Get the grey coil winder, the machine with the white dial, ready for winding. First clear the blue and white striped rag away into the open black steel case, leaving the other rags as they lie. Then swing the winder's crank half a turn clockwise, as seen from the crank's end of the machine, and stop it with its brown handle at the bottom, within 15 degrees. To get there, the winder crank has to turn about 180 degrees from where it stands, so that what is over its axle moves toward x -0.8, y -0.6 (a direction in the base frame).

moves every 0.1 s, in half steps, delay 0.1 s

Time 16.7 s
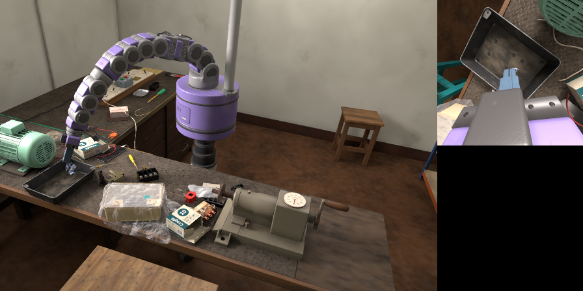C532 R349712539469591474460513591001e401611584

R485566493
R490556497
R493540496
R497528498
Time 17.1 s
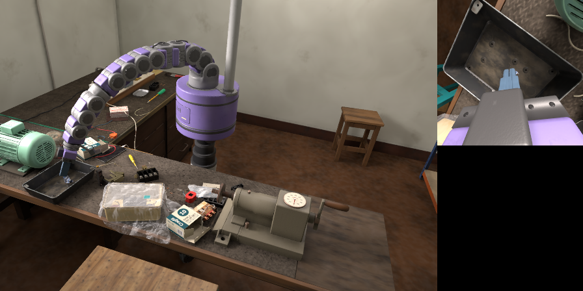C532 R346726536469591474460513591001e398628583

R497510501
R501502503
R501498503
hold
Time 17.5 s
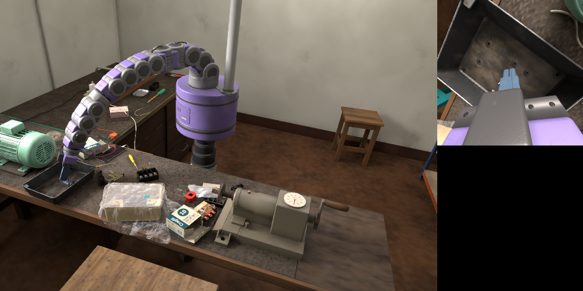C532 R345732536469591474460513591001e398633583

R501498503500500500533
hold
hold
R499496502
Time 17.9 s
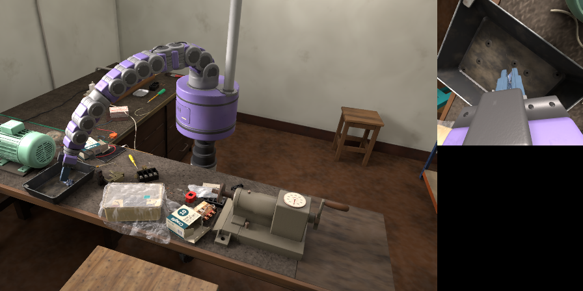C532 R345732536469591474460513591015e398633583

hold
hold
R502494504
R508480507
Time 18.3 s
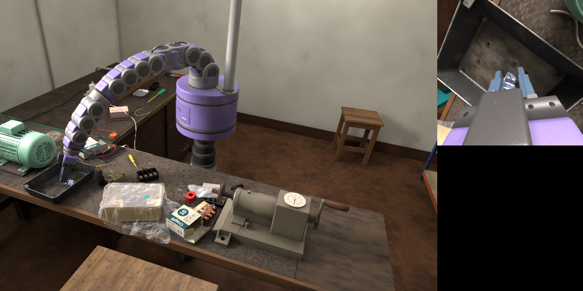C532 R345732536469591474460513591034e398633583

R514460511500500500505
R525434517
R536416522499502497504
R551412516498508496500
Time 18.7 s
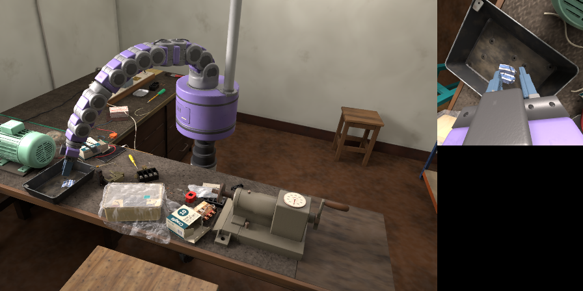C532 R349722539469591474460513591042e399622583

R565416509495514492500
R576422497493520489500
R581426490493524489504
R584430488494524487500
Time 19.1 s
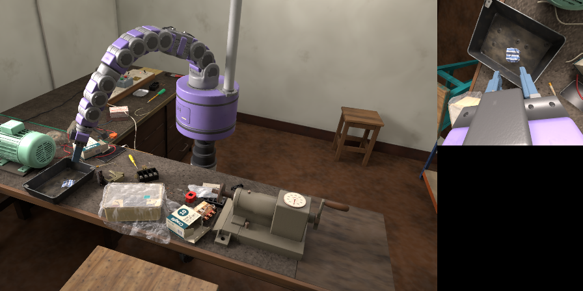C532 R363704539470591473473519594045e408600582

R586432489492524486500
R585430486491526488500
R588434490492526486504
R585432486492524486500
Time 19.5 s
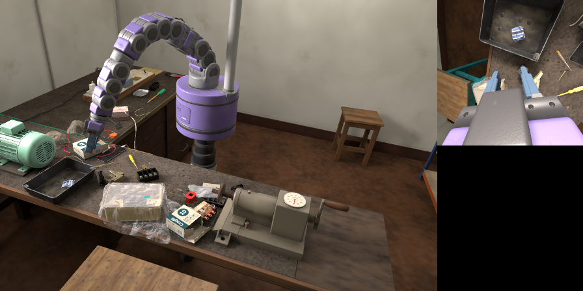C532 R382689536472592472492527596049e423584579

R587432487492524486500
R587432487491524488500
R584430488491524488504
R583436489492524486500
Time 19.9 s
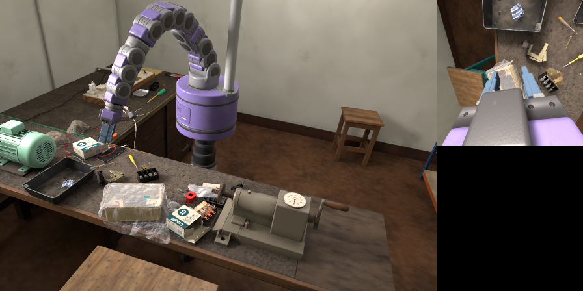C532 R398677533475592471510533594050e439569579

R574438489493522489500
R557452490495516490500
R539466493497510493500
R519484500498506496500
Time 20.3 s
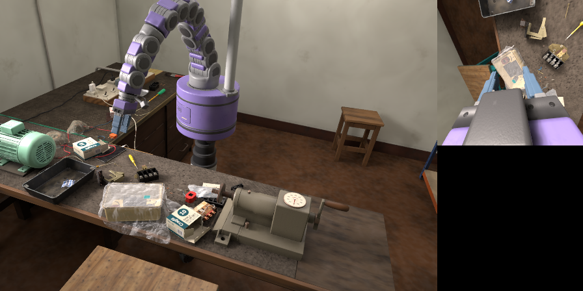C532 R415663531478593469528536589054e453559580

R508494502
hold
hold
B499501500
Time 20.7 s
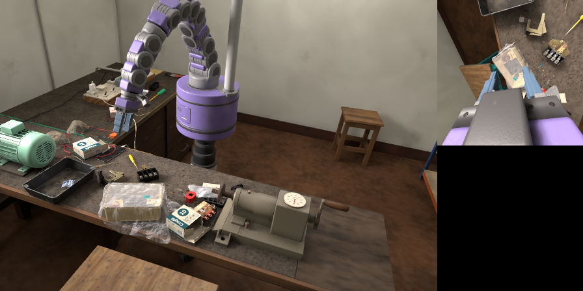C532 R416662530478593469530537588054e455558580

B497504500
B494508500
B491513500
B487518499
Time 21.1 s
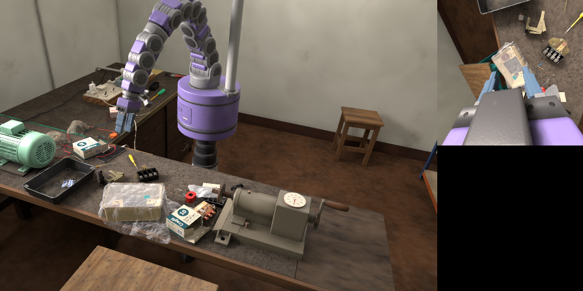C532 R419662530479593469530537588054e458558579

B484522499
R505498499 B481525500
B478529500
B475532499
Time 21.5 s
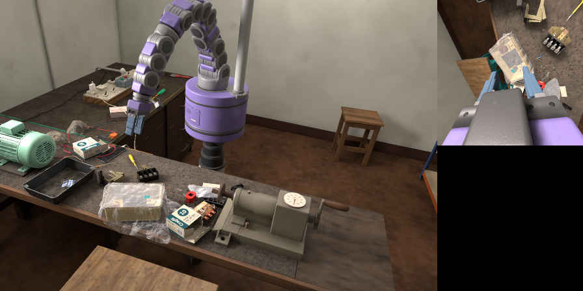C532 R431662526478593469530537588054e468558576

B472536499
B470540500
B468543500
B466545499
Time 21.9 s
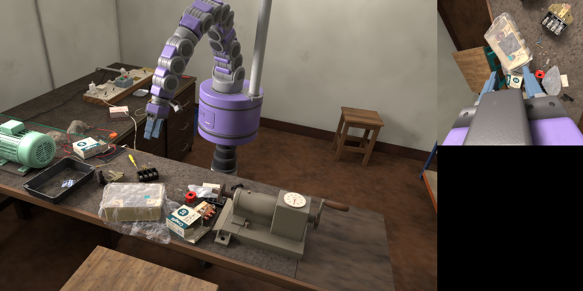C532 R450662520478593469530537588054e487558570

B463548499
B461550499
B460552499
B459554499
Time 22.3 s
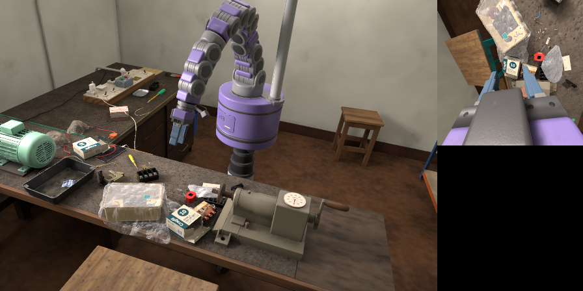C532 R476662512478593469531537588054e512558562

B458556499
B457557499
B457557499
B456558499
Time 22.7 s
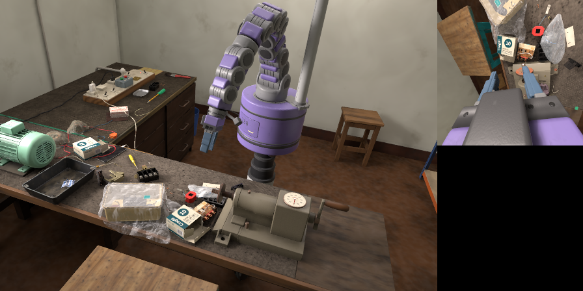C532 R505662503478593469531536588054e541558553

B456558499
B456558499
B456558499
B457557499
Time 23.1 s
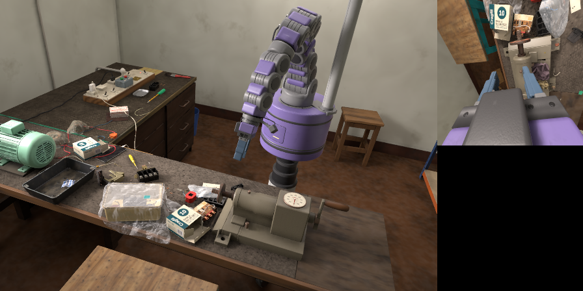C532 R536663493478593469531536588054e572558543

B458555499
B459554499
B460552499
B462550499
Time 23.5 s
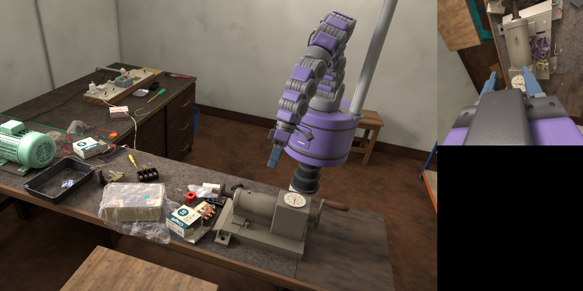C532 R564662483478593469532536588054e601558533

B463548500
B466545500
B468542499
B470539499
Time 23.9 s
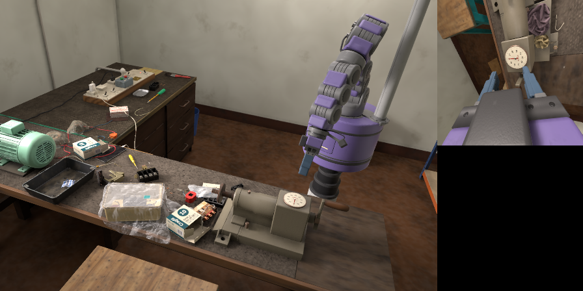C532 R589662475478593470532536588054e626558525

B473536499
B476533500
B478529500
B481525500
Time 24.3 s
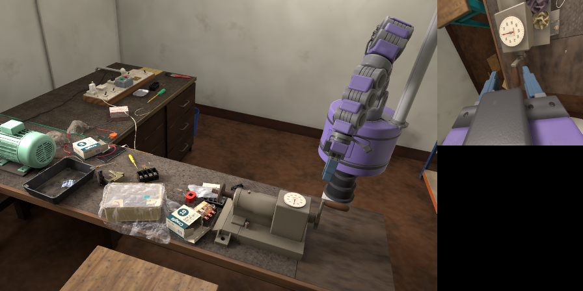C532 R607663469478593470532536588054e645558519

B484520499
B487516499
B491512500
B494508500
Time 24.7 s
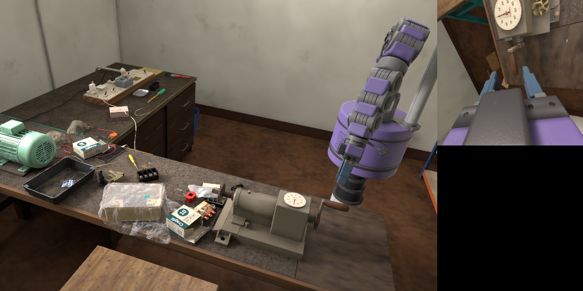C532 R618662466478593470532536587054e656557516

B497504500
hold
hold
hold
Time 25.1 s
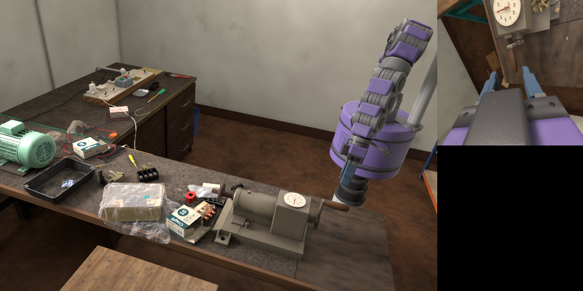C532 R619663465478593470532536587054e659557515

hold
hold
R502512497
R502528492
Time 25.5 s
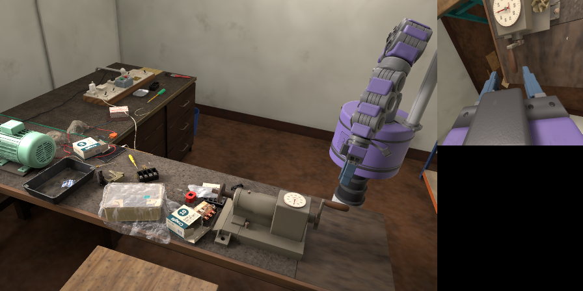C532 R619663465478593469532537587054e659558514

R505546487
R505558482500498500497
R505564480
R502564480
